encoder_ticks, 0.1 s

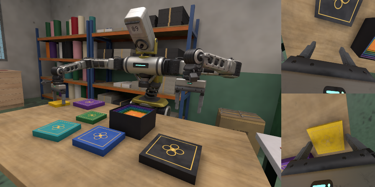R joints 91 84 -104 93 -90 77 -166, 380 -494 828, 0 0 -100, -9 -100 0, 110. L joints 89 82 -81 116 93 -97 34, 360 371 938, 1 0 -100, 0 -100 0, 78. Torso joints 354. Base. Camera 949 459 1097, -87 -46 -19, -48 88 5
3079,3007,866,3104,1019,2919,159,110,3056,2981,1129,3367,3104,945,2437,78,354,0,0,2048

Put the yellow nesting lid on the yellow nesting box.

3079,3007,866,3104,1019,2919,159,95,3056,2981,1129,3367,3104,945,2437,78,354,0,0,2048
